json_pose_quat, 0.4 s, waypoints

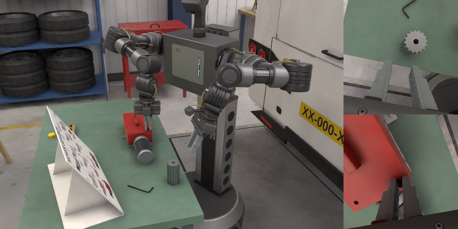R 453 64 931, 0 0 -100, -70 71 0, 8. L 522 394 1006, 36 -21 -91, -50 -87 0, 27. Base. Camera 1262 1070 1633, -62 -65 -45, -72 69 -1
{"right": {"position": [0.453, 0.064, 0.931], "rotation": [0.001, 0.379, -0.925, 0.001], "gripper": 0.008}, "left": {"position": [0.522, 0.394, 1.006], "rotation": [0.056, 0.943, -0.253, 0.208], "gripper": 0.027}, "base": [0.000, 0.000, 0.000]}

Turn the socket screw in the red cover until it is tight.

{"right": {"position": [0.453, 0.063, 0.930], "rotation": [0.002, 0.598, -0.801, 0.001], "gripper": 0.023}, "left": {"position": [0.523, 0.394, 1.006]}}
